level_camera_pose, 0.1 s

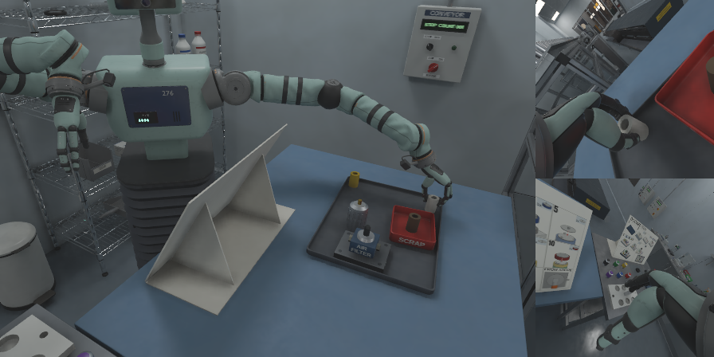R -371 321 633, 0 100 0, 19 0 -98, 81, tips 13 -10 103, 18 89 104, 3 89 105. L 500 564 861, 0 100 0, -89 0 45, 23, tips 13 -21 104, 20 -57 105, 5 -56 105. Base. Camera 1454, 1 50 86, 100 -2 0
R407580408500600500519500402081t500500500i500500500m500500500 L625641465500600500411500545023t500500500i500500500m500500500 B500500500

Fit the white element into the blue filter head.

L625636465500600500411500545008t501488497i499508498m500506498
